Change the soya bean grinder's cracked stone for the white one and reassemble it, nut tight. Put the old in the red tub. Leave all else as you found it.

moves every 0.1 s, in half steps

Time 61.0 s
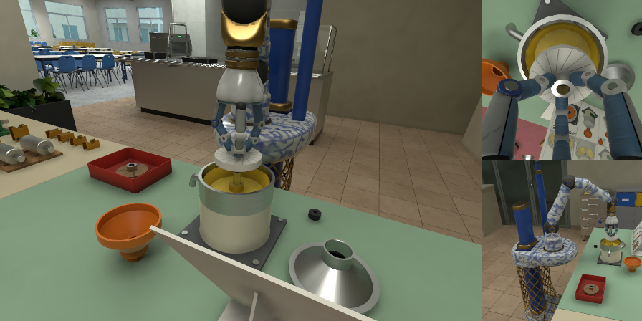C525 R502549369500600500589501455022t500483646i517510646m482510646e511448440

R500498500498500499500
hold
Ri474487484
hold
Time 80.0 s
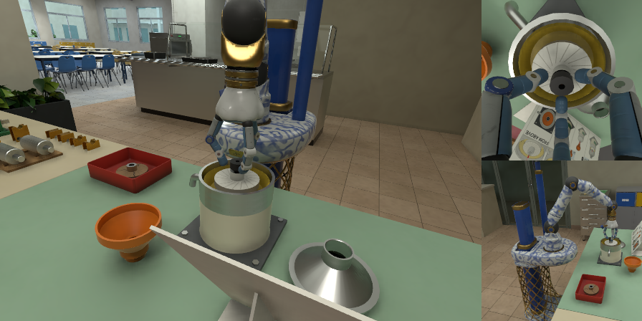C525 R502557369500600501599500486040t500472647i524514646m475514647e506450436

R500500500500386500500
R500498500500386500500
R500500500500386500500
R500500500500386500500
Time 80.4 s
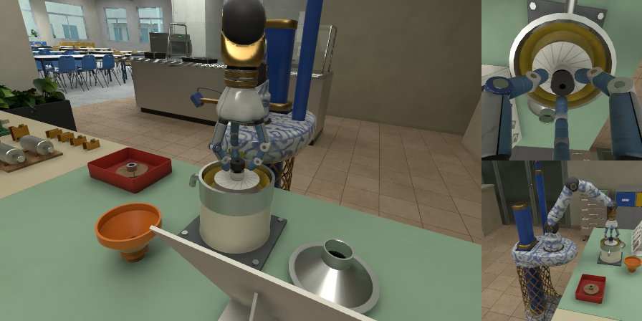C525 R502557369500600500569500572040t500472647i524514646m475514647e501450437

R499500502500390500500
R500500500499408502500
R500500500499428502500
R500500500500438500500
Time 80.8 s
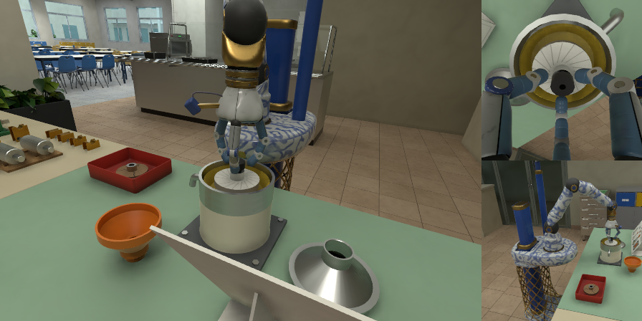C525 R502557369499600500512500599040t500472647i524514646m475514647e497451437

R499500502500448500500e460508502
R500498500500470500500
hold
hold
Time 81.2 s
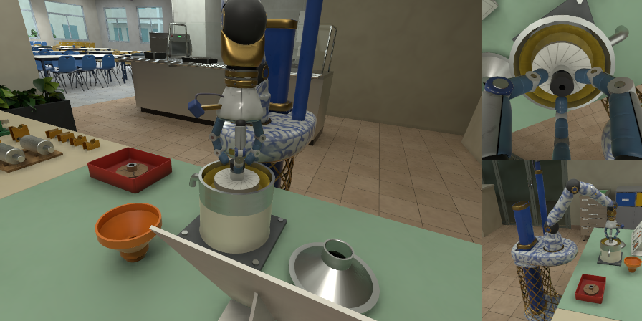C525 R502557369500600500493500600040t500472647i524514646m475514647e492452437

hold
R499502502t500504500i497498500m504498500e491502501
Rt500510500i492495500m509495500e487504500
R499502502t500503499i497498499m504498499
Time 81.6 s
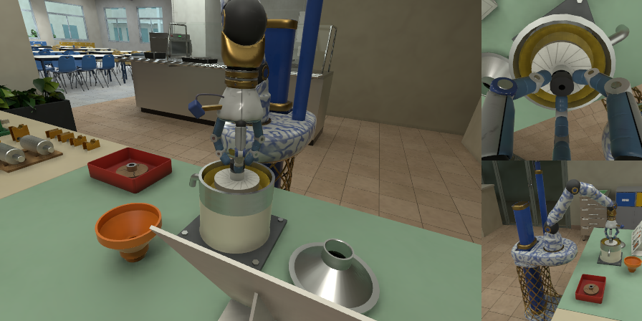C525 R502557369500600500494500600029t500478647i520511647m480511647e491452437

Rt500508497i489494496m511494495
Rt500514494i482490491m518490491
Rt500517492i478488488m521488488
Rt500516493m520489489
R500498500500508500500i480488489
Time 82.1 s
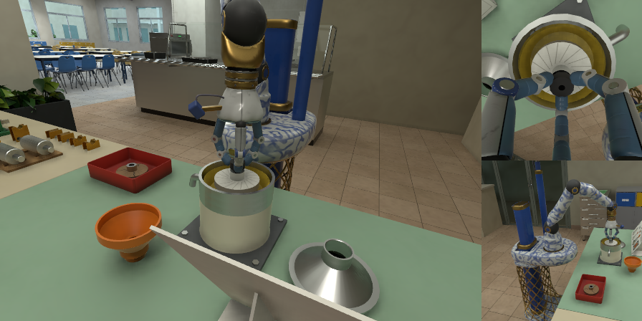C525 R502557369500600500494500600025t500479646i518510646m482510646e490452437

R500498500501544498500
R500500500501586498500
R500500500500606500500
R500498500500610500500
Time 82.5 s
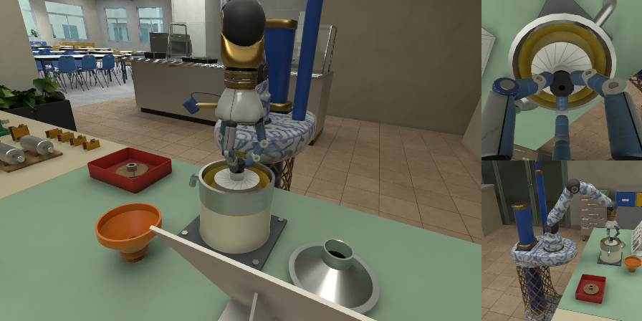C525 R502557369500600500535500594025t500480646i518510646m483511646e494451437

R500498500500610500500
R500500500500610500500
R500500500500610500500i479489488m518488489
R500498500498612499500
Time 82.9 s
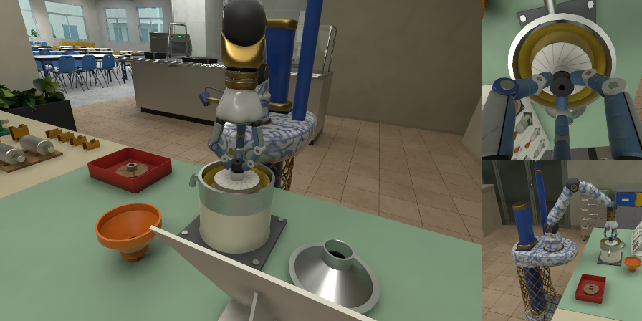C525 R502557369500600500592500540025t500480646i519510646m483511646e499450437

R500500500498612499500
R500500500501610498500
R500500500501610498500
R500500500500610500500
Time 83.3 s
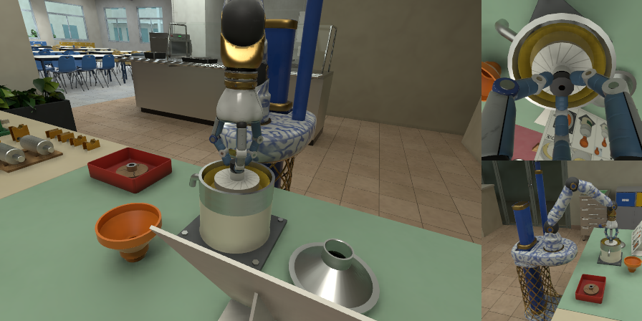C525 R502557369500600500587500451025t500479646i518510646m482510646e503450436

R500498500500610500500
R500500500498610499500
R500500500498610499500
R500498500500610500500
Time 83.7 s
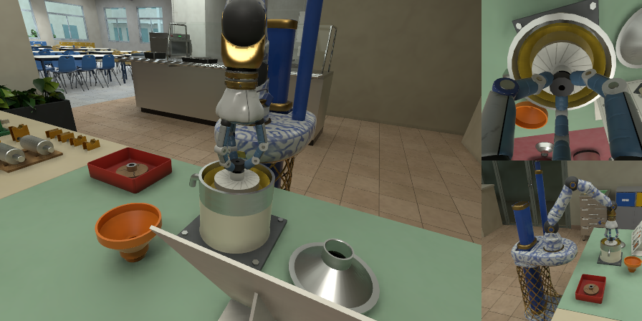C525 R502557369500600500535500406025t500480646i518510646m482510646e507450436

R500500500501610498500
R500500500498610499500
R500498500498612499500
R500498500498612499500
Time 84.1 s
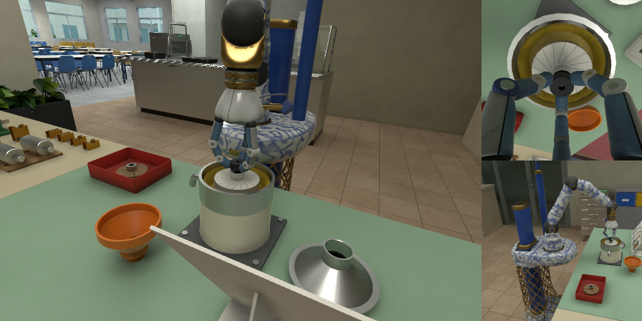C525 R502557369500600500447500415025t500479646i518510646m482510646e511450436

R500500500500610500500
R500500500500610500500
R500500500500610500500
R500500500498610499500
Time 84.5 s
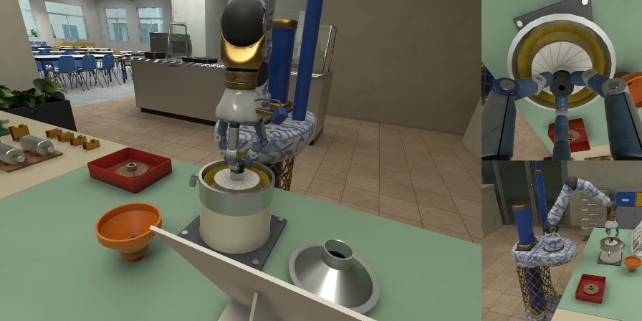C525 R502557369500600500404500470025t500480646i518510646m482510646e515450435

R500500500498610499500m518487490
R500498500500610500500
R500498500500610500500
R500500500500610500500
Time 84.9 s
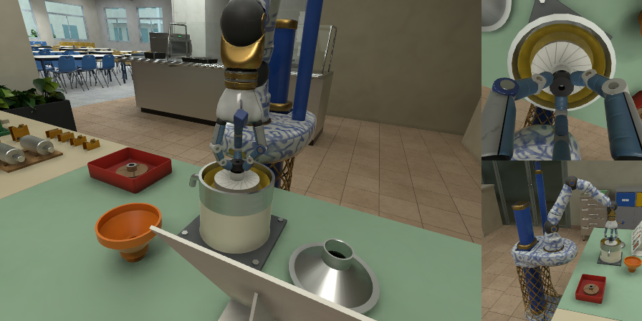C525 R502557369500600500413500549025t500479646i518510646m482510646e520451435

R500500500500610500500
R500500500500610500500e537508495
R500500500499610502500
R500500500499608502500
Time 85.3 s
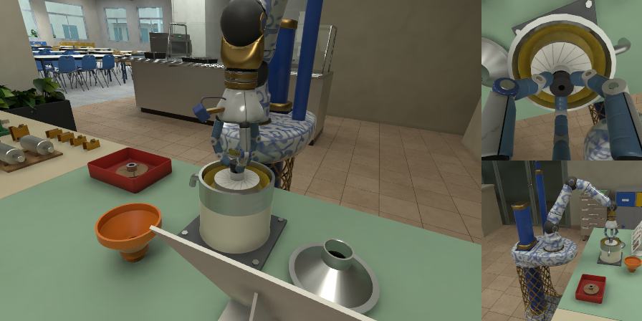C525 R502558369500600500485500599025t500479646i518510646m482509646e526452433

R500500500500598500500e538514493
R499502502500586500500e568530486
R499500502500570500500e600552478
R500498500499540502500i481488489m520489489e575544482
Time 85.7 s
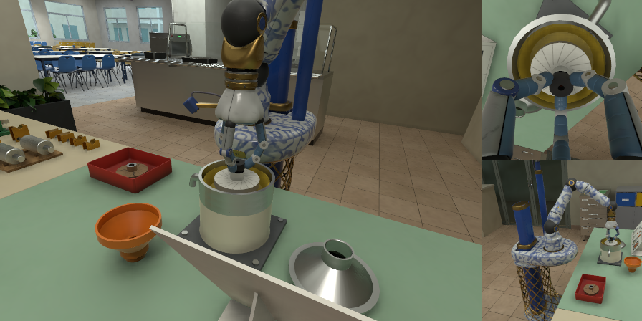C525 R502558369500600500547500588025t500479646i517510645m481509646e540459431

hold
hold
R500498500t500515493i482490490m517489490e507504498
R500496500500498500500t500507497i492495496m508495496e511508497
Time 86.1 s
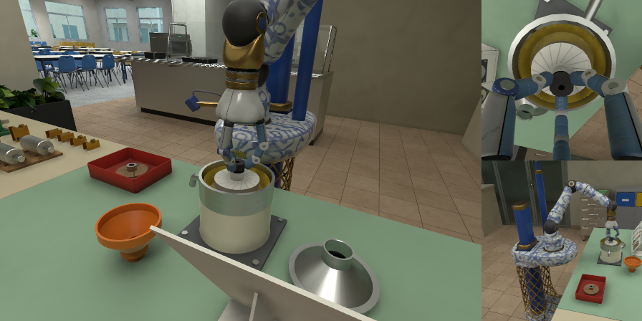C525 R502558369500600500552500585025t500479646i518510646m482510646e544461430

R500496500500490500500t500499500i500499500m500500501e512510495
R500498500500474500500t500499500i501500500m499501500e503502499
R500498500500440500500t500498500i501500500m499501500
R499498502502406501500i501500499m499501499
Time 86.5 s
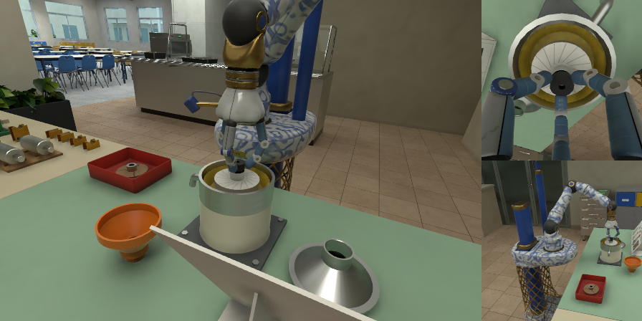C525 R502557369500600500532500595030t500477646i520512647m480510647e544461430

R497500501502388501500t500497499i503501499m497502499
R500500500500384500500t500495500i504502500m496503500
R500498500500384500500t500496500
R500498500500384500500t500498501i502502501
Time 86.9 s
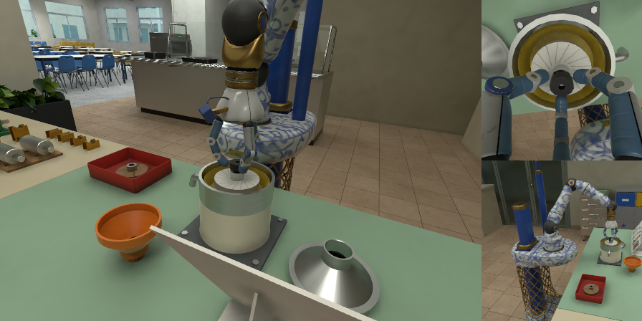C525 R502557369500600500451500587038t500472646i523513646m477513646e536456432

R498498499500384500500
R500500500502384501500
R500500500502384501500
R500500500500384500500
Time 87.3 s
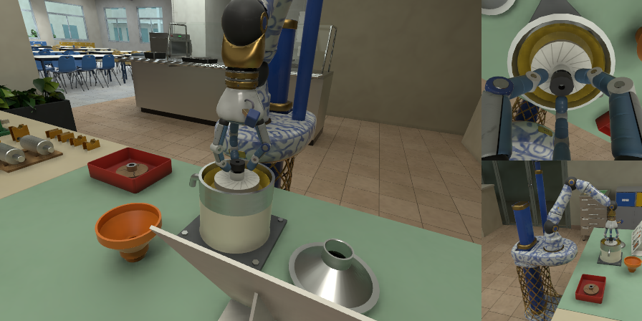C525 R502557369500600501402500521040t500472647i524514647m476514646e528453433

R500498500500386500500
R500498500500386500500
R500500500502384501500
R500500500502384501500
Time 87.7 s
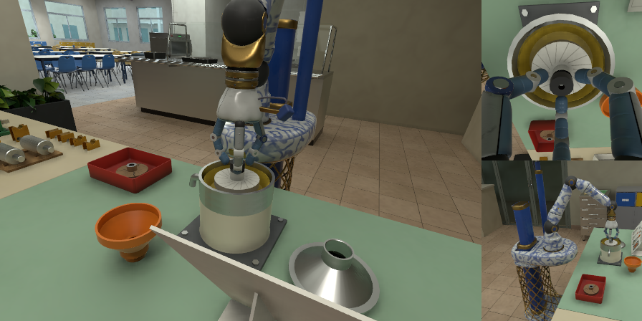C525 R502557369500600500420500440040t500472647i524514647m476514646e521451435

R500500500500384500500
R500500500500384500500
R500500500502386501500
R500500500502386501500e483498501
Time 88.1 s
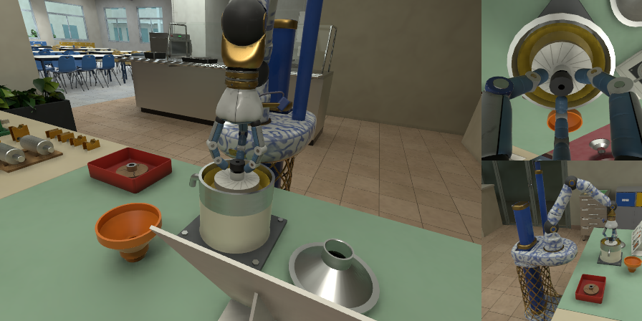C525 R502557369500600500492500400040t500472647i524514647m476514646e516450435

R498500499500384500500
R499498502500384500500
R499498502502384501500
R500500500502384501500
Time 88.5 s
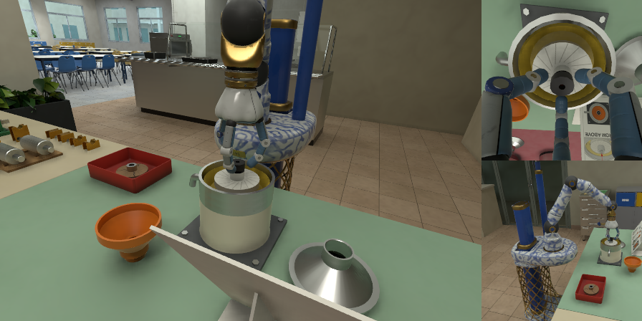C525 R502557369500600500570500428040t500472647i524514647m476514646e512450436

R501500498500384500500
R500500500500384500500
R500500500499386502500e487500502
R500500500499386502500
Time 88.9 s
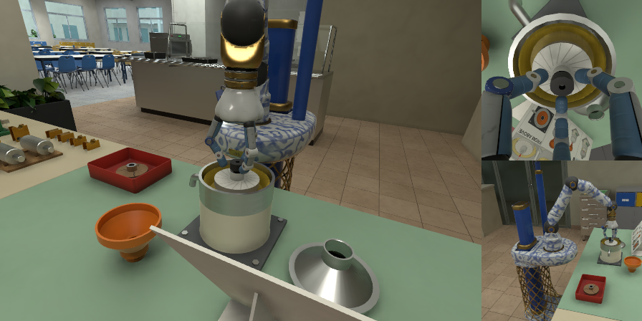C525 R502557369500600500600500505040t500472647i524514647m476514646e507450436

R500498500500384500500
R499498502502384501500
R500500500501384503500
R500500500500388500500
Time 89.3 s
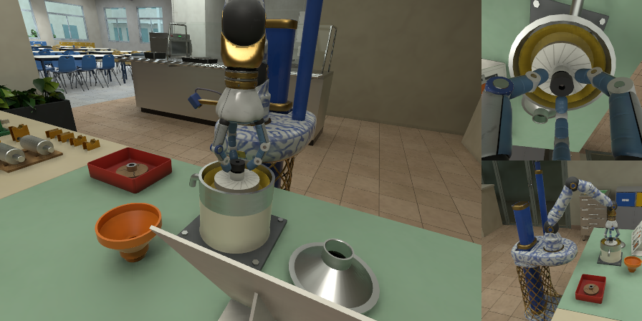C525 R502557369499600500562500579040t500472647i524514647m476514646e503450436

R498500499500408500500
R498500499500430500500
R502500501500440500500e474504502
R499500502500446500500e442512504
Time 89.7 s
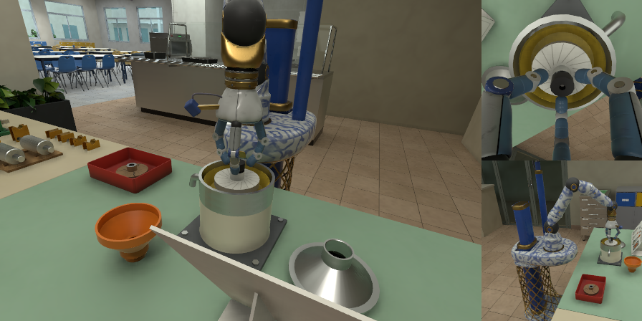C525 R502557369500600500508500600040t500472647i524514647m476514646e498450437

R497500501500468500500e446512504
hold
hold
hold
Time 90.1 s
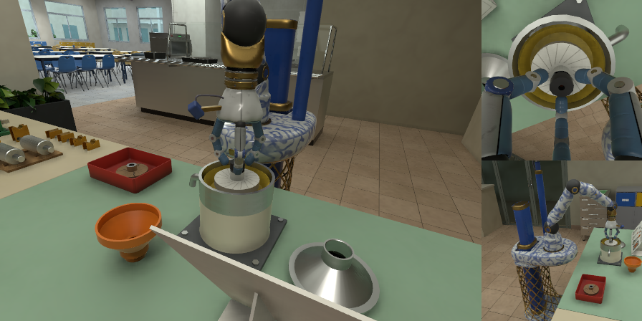C525 R502557369499600500494500600040t500472647i524514647m476514646e492452437

hold
hold
Rt500506500i496497500m505498500
R500502500t500510500m509495500e490502499
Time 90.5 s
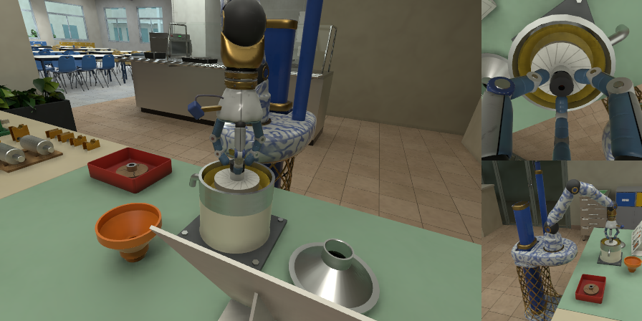C525 R502557369500600500494500600035t500475647i522513647m478513647e492452437

Rt500505500i495497500m504498500
Rt500505500i495497500m505497500
R500500500t500500499i495497500m500500499
Rt500509496i491495495m511494495
Rt500516492i482490489m520488489
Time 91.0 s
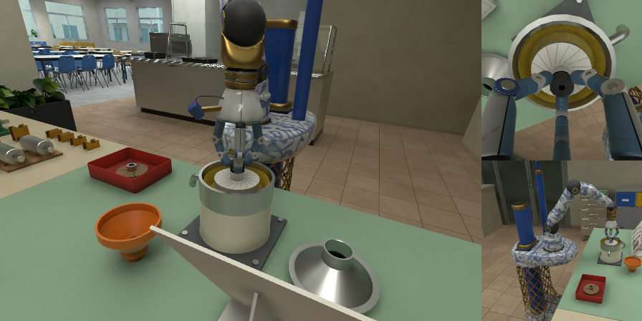C525 R502557369500600500494500600027t500479647i519510647m481511647e490452437

R500500500498506499500t500517493i482490489m520488489
R500500500498544499500
R500498500500588500500t500515493
R500498500501610498500t500516492i481489489m520487488
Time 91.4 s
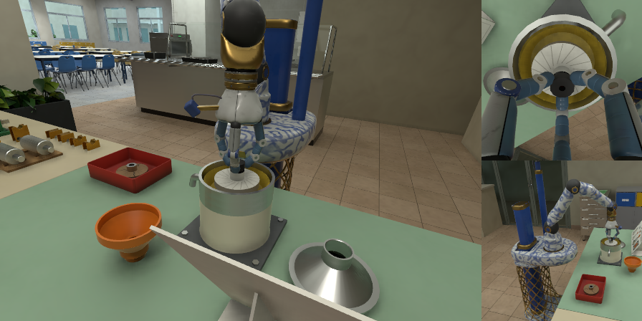C525 R502558369500600500526500597025t500480646i518510646m482511646e493452437

R500500500501612498500t500518491i478488487m522486486
R500500500500612500500t500520490i475487485m524484485
R500498500500614500500t500521489i474486483m525483483
R500498500500614500500
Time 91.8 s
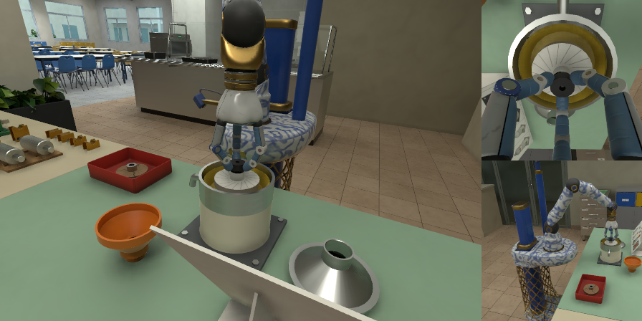C525 R502558369500600500589500546025t500481646i519510646m483511646e498451437

R500498500500612500500m525483484
R500498500500612500500
R500498500498614499500
R500498500499614497500
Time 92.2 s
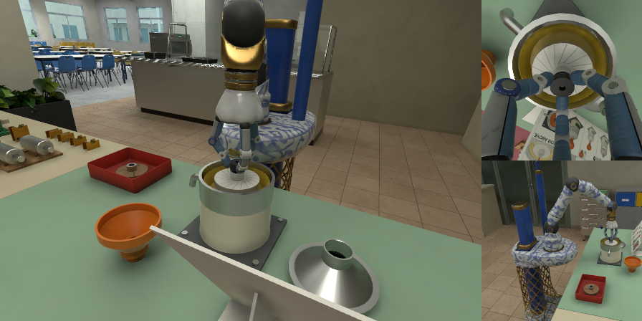C525 R502558369500600500594500466024t500481646i519510646m483511646e502450436

R500498500501612498500
R501500498500612500500
R501500498500614500500i473488483m524483483
R501498498498614499500
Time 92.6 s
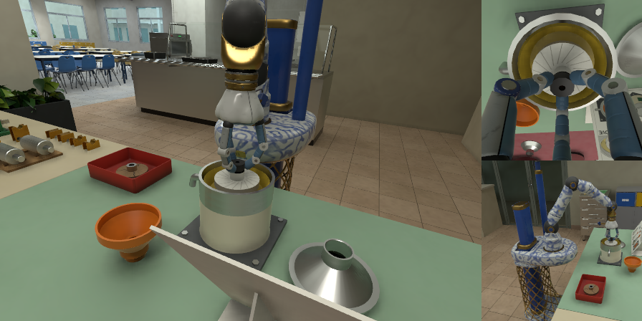C525 R502558369500600500548500412024t500480646i519509646m483511646e506450436

R501498498498612499500
R501498498498612499500
R501498498499614497500
R499498497498614499500
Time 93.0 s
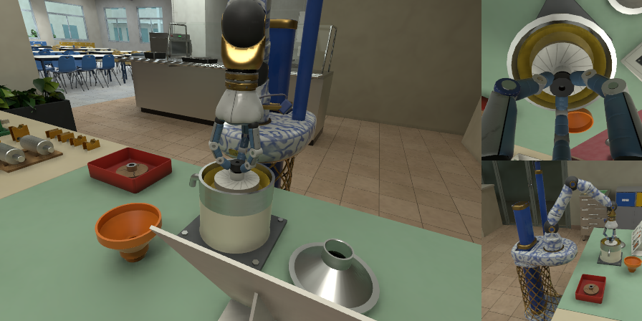C525 R502558369500600500457500410024t500480646i518510646m482510646e511450435

R498498499500612500500i475487484
R498498499498612499500
R498500499498614499500
R498498499498614499500
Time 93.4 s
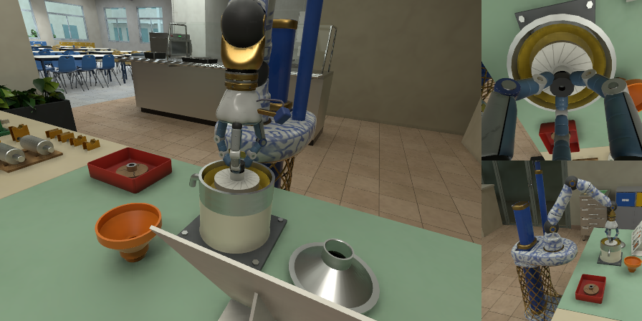C525 R502558369500600500404500470024t500480646i518510646m482510646e515450435

R498498499500612500500
R500498500500612500500
R500498500500614500500
R498498499498614499500
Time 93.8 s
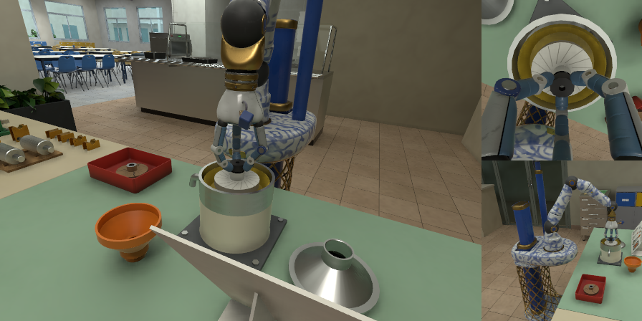C525 R502558369501600501414500551024t500480646i518510646m482510646e519451434

R498498499497608501500
R500498500499588502500
R500498500500566500500e527508496
R500498500500556500500t500519491i477489487m522484486
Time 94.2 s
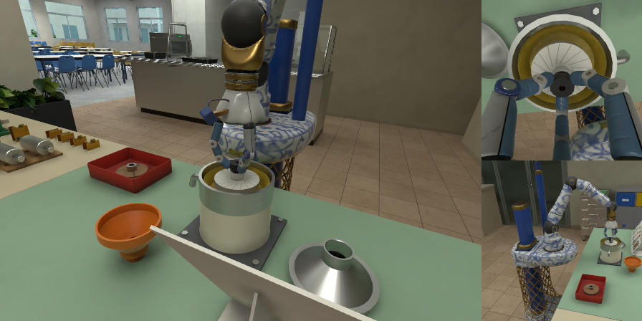C525 R502558369500600500458500591024t500480646i518510646m482511646e524452434

R500498500500552500500t500516493i480491490m518485489
R500498500500552500500t500515493i481492490m517486490
R500498500500552500500t500516493i479491489m518485489
R500498500500552500500t500518491i477490487m520484487
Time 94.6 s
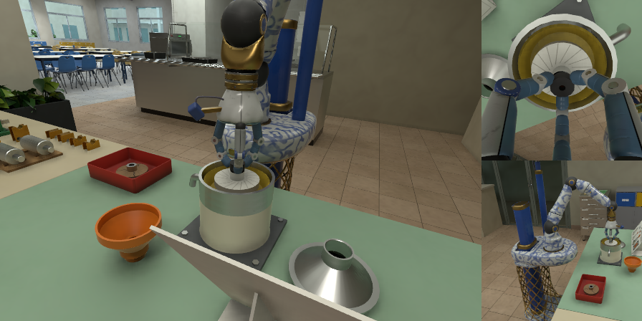C525 R502558369500600500501500600025t500480646i519510646m483511646e528453433

R500498500500554500500t500520490i474489485m523482485e525508495
R499500502500554500500t500521489i472489483m523481483e540516492
R499500502499550502500m522480483e549522491
R499498502500538500500e547524490
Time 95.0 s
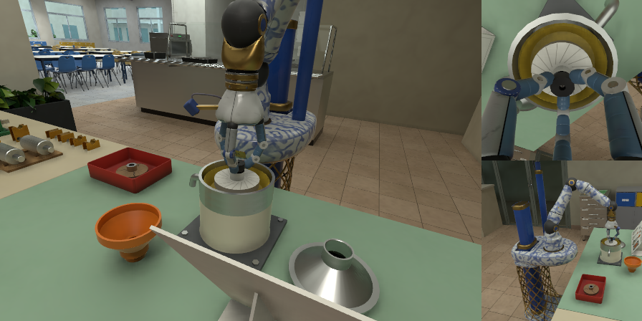C525 R502558369500600500538500593025t500480646i520508646m484512646e535456432

R499498502500526500500e544524489
R499500502502520501500i470492483m520479484e542526488
R499500502500496500500e489494503
Ri470493483m519477484e472484508
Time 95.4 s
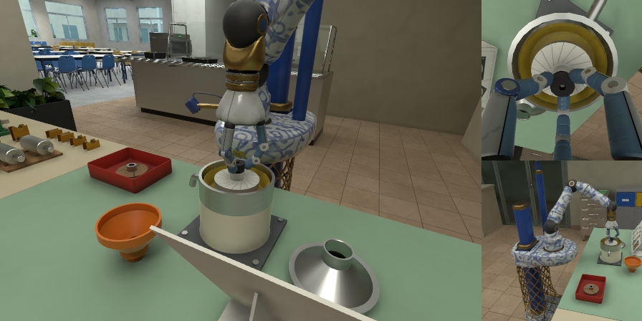C525 R502558369500600500547500588024t500480646i520508646m485512646e540459430

hold
hold
R500498500
Rt500514493i481493490m515488491
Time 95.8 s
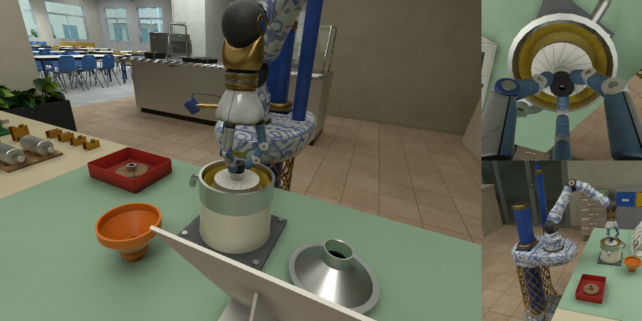C525 R502558369500600500544500590024t500480646i519508646m484511646e538458431

Rt500503499i495499499m504496499
R500496500t500499500i501500500m499500500e509506497
Rt500499500i500501500
R500496500t500499499i501501499m498500499
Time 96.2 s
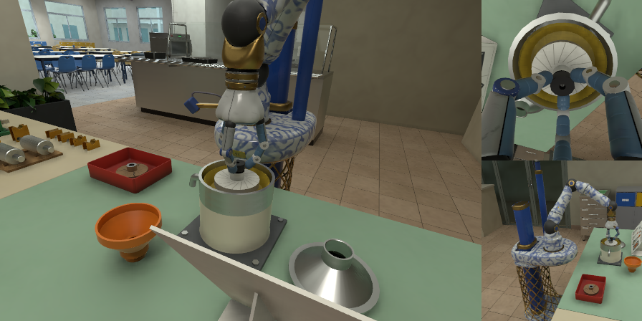C525 R502558368500600500545500590029t500478647i522509647m482513647e540459431

R499488502t500498499i501501499m498500499
R499476502500486500500t500493500i505504500m493503500e513502504
R500464500502442501500t500487500i509508500m489505500e507496511
R505458497502404501500t500484500i513510500m485507500e484482518
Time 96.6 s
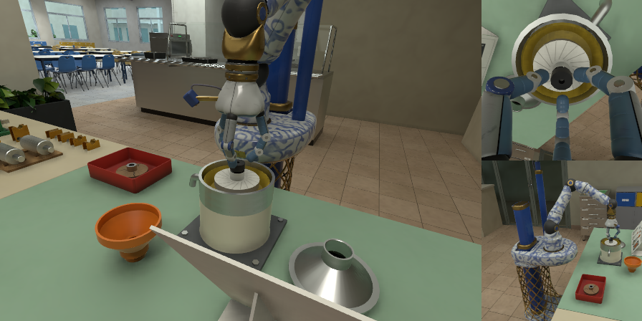C525 R502553369500600500528500596042t500470646i526513646m476515646e541458432

R511462493502386501500t500483500i515510500m484508500e463472522
R517468487500384500500t500483500i515510500m484509500e460474519
R533478477500384500500t500486500i512508500m487507500
R543490470500384500500t500492500
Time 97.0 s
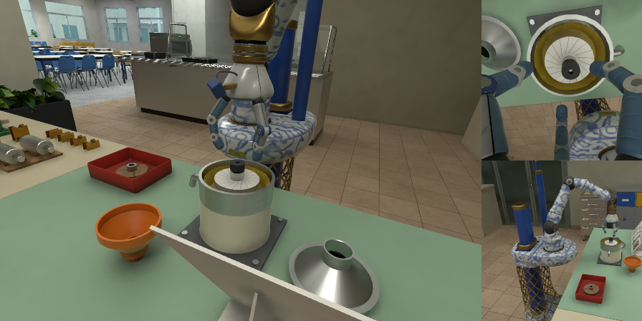C525 R505547367500600500457500590080t500451647i542524646m460524646e534453436

R554504463500384500500
R562514459500384500500
R566520458500384500500
R564524458498384499500
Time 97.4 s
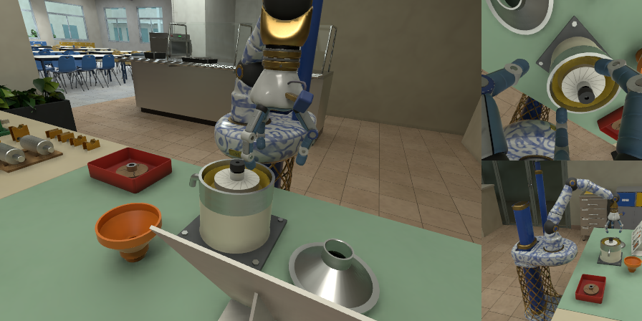C525 R519549358500600501401500515091t500446647i547527646m454526646e533456431

R564528458498386499500
R562530457500386500500
R562534459500384500500
R561538461499384497500e504534461
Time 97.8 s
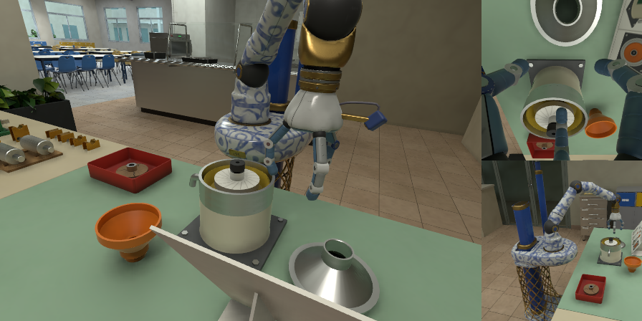C525 R532555349499600501423500436091t500446647i547527646m454526646e533462424

R559542462499384497500
R554546463498384499500
R548552467498384499500
R540554473498384499500
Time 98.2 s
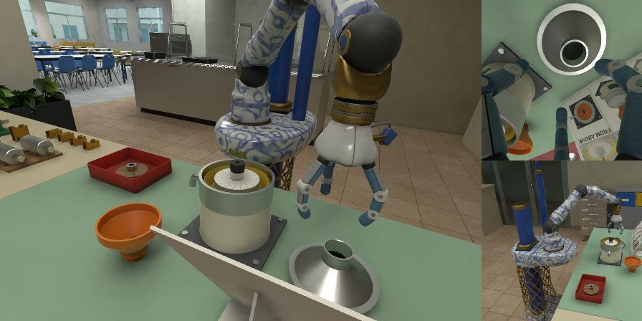C525 R544565341500600500498500400091t500446647i547527646m454526646e533471415

R529552482500384500500
R519548487500384500500
R509538492498384499500
R503528499498398499500
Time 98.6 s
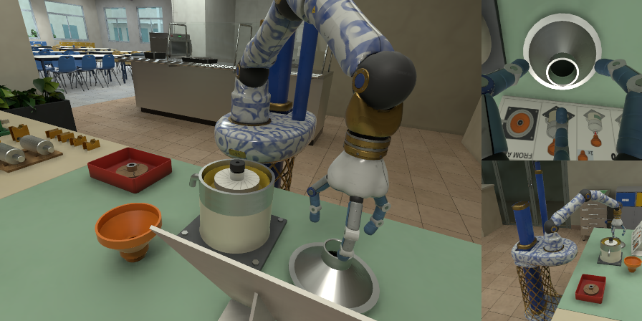C525 R548575338500600501574500433091t500446647i547527646m454526646e530478409

R499514502498442499500
R499504502500482500500
R500498500500498500500
hold
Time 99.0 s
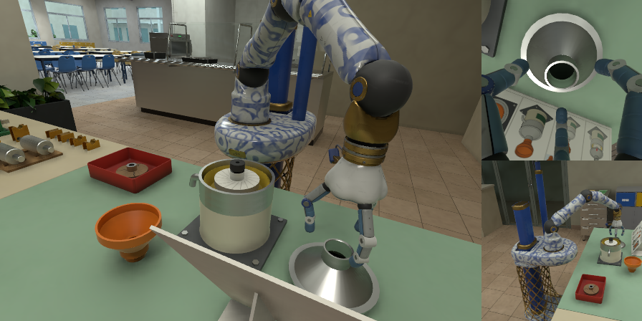C525 R549577338500600500589500455091t500446647i547527646m454526646e528478408

R500502500t500504500i496498500m504498500
R498514499t500510500i492495500m509495500
R498526499t500512500i489494500m511494500
R498532499t500512500i490494500m511494500
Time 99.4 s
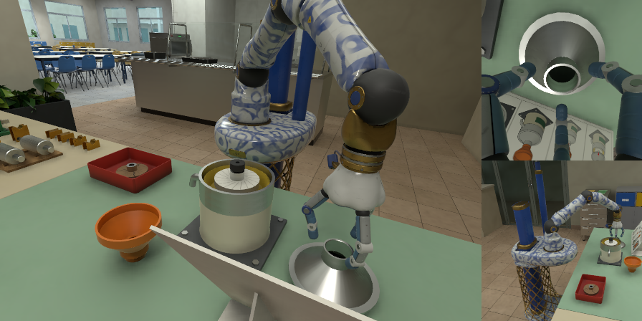C525 R548581338500600500589500455071t500457647i538522646m463521646e528480407

R500532500t500512500i490494500m510494500
R500524500t500512500i490494500m510494500
R500514500t500501500i496497500m503498500
R499506502t500508498i489494497m511494497
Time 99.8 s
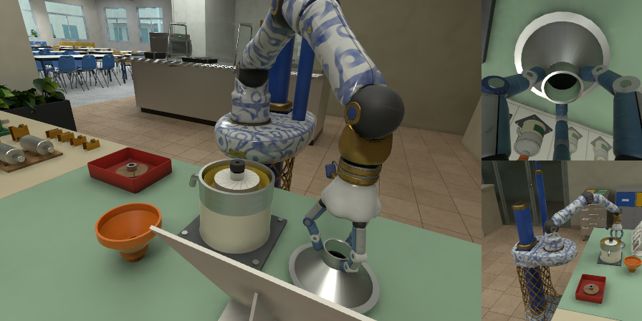C525 R548585338500600500589500455051t500466647i529517646m471517646e528482406

Rt500518494i479488491m521488491
Rt500527488i468482482m532482482
R500500500m532482482
Ri470482483
R500494500t500524489
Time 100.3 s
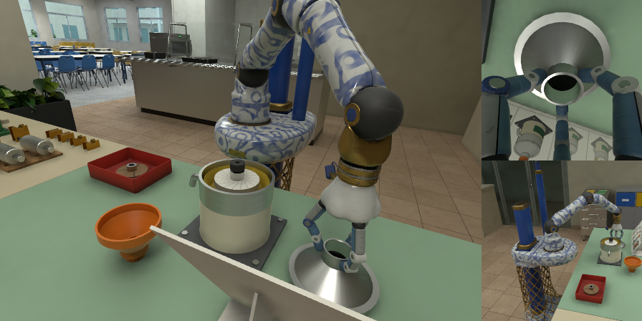C525 R548585338500600500589500455046t500470646i527516645m473516646e528482406

R500476500
R499456502
R497434501
R494420504
